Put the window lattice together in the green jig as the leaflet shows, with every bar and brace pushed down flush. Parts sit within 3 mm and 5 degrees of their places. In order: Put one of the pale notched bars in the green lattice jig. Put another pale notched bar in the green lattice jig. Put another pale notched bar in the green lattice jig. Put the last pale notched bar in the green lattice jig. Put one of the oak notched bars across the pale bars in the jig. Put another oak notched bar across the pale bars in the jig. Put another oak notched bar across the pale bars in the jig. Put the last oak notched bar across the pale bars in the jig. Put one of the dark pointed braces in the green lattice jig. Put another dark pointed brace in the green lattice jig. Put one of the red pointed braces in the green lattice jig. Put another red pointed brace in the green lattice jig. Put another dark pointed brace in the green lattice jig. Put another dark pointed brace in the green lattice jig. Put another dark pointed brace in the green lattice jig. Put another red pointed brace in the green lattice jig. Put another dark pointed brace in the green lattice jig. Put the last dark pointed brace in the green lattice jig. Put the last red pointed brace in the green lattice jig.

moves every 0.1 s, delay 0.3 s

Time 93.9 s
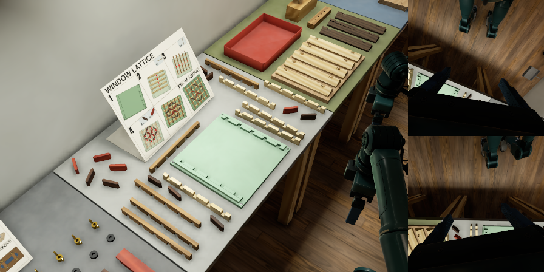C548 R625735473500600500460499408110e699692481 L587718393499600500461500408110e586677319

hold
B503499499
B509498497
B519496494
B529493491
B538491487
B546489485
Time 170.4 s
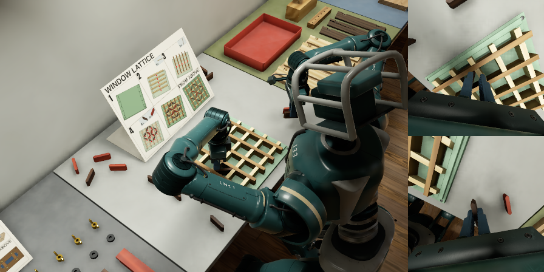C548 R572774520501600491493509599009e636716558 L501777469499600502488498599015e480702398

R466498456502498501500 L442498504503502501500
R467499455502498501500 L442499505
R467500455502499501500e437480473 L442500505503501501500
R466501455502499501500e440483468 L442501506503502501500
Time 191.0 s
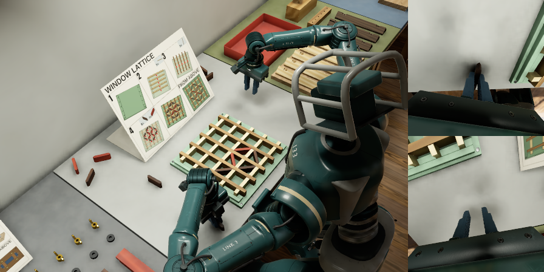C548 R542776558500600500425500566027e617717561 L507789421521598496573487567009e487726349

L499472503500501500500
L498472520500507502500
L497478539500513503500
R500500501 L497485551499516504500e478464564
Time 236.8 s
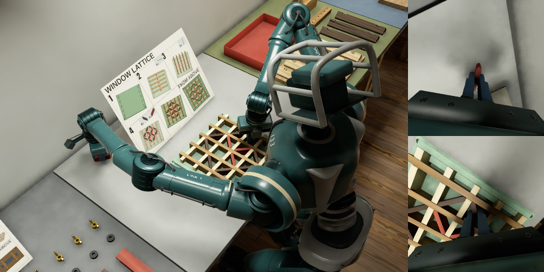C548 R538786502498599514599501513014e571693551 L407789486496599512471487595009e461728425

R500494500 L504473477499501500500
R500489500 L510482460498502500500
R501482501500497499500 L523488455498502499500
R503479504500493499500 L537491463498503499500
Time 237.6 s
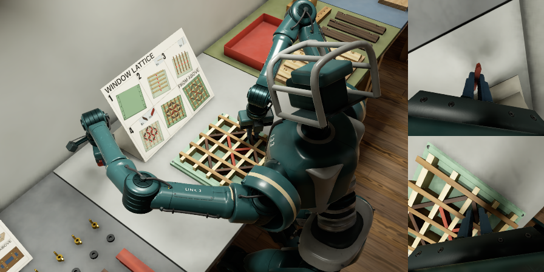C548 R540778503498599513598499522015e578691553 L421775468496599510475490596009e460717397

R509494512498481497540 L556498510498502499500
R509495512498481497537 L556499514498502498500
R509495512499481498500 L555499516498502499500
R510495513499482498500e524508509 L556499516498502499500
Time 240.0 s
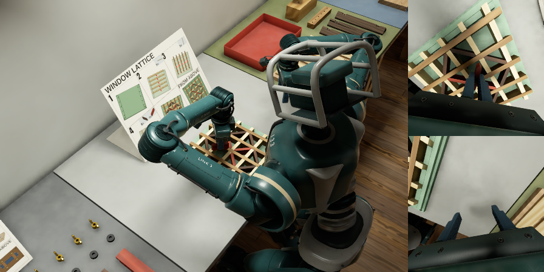C548 R570770546500600500492500600069e643731562 L511776488500600501487499599009e469702428

hold
L500505500
L500509500
L500512500
L500511500
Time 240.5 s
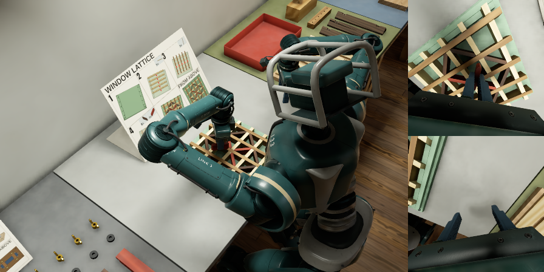C548 R570770546500600500492500600069e642730562 L510777488500600501487499599009e469702428

L500512500
L500513500
L500513500
L500512500
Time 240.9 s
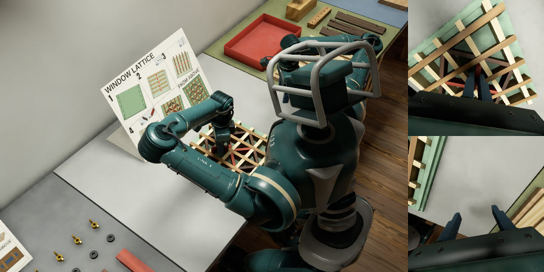C548 R570770546500600500492500600069e642730562 L510782488500600500487500599009e469704429

L500509500
L500506500
hold
hold
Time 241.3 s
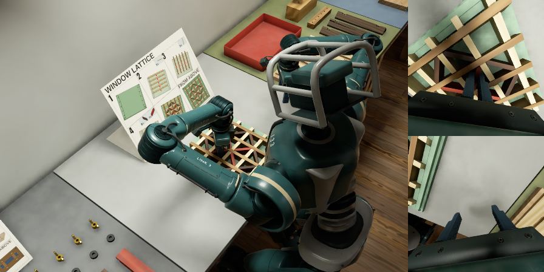C548 R570770546500600500492500600069e642730562 L510786488500600500487499599009e468707431

R500500501 L500504500500500499510
L500503500500500499506
hold
hold
hold
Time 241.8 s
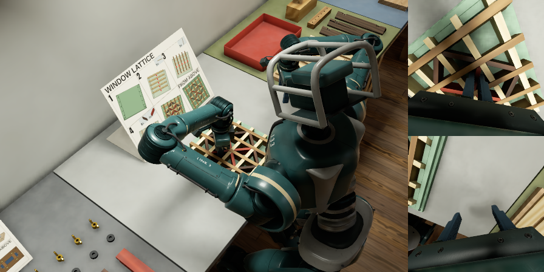C548 R570770546500600500492500600069e643731562 L511787488500600500487500599017e468707431

L500499500
L500496500
L500493499
L499485499
L499475498
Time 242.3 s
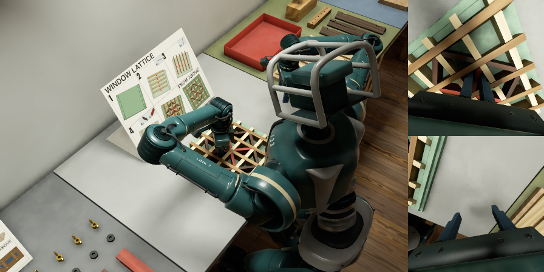C548 R570770546500600500492500600069e643731562 L510787488500600501487499599015e468707431

L497466495
L495460490
L492456487500500501540
L491455485500500501540e504480474
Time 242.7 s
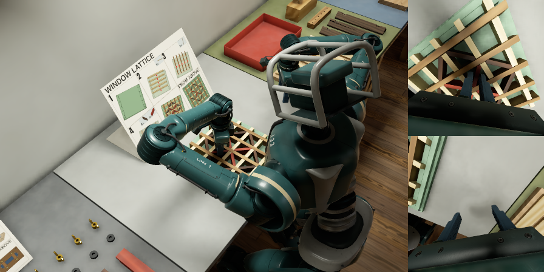C548 R570770546500600500492500600069e643731562 L510779487500600501487499599015e469703427

L491458484499500500540
L491461484499500500540
L493470487500500500537
L495481490
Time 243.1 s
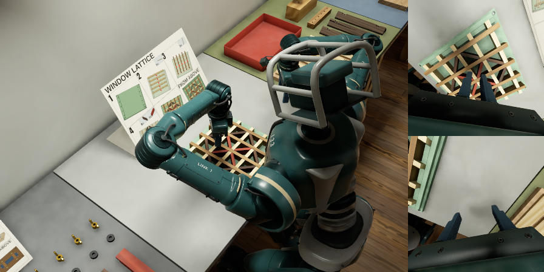C548 R570770546500600500492500600069e643730562 L507761482499600501487499599028e470696416

L496492494
hold
hold
hold
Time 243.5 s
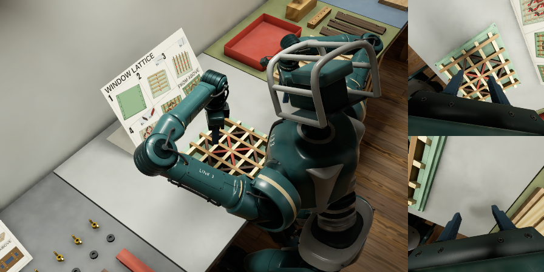C548 R570770546500600500492500600069e643730562 L504750477500600501487499599064e470694409

hold
hold
hold
hold
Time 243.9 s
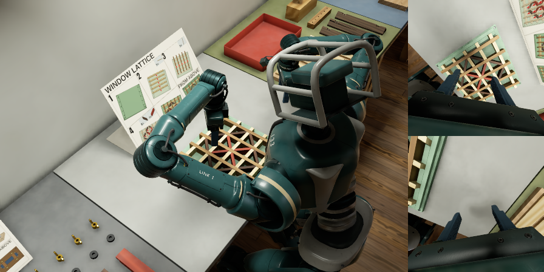C548 R570770546500600500492500600069e643730562 L504750476500600501487499599069e470694409

hold
hold
hold
hold
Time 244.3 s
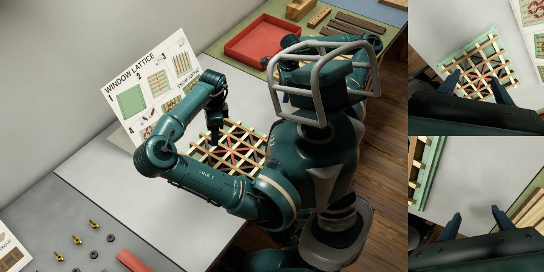C548 R570770546500600500492500600069e643730562 L504750476500600501487499599069e470694409

hold
hold
hold
hold
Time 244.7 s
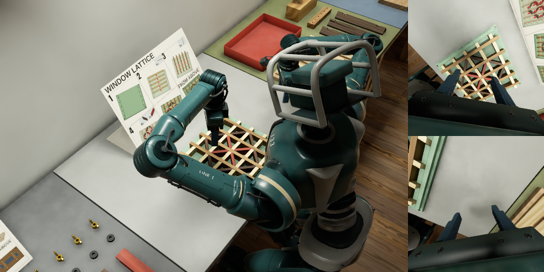C548 R570770546500600500492500600069e643730562 L504750476500600501487499599069e470694409

done
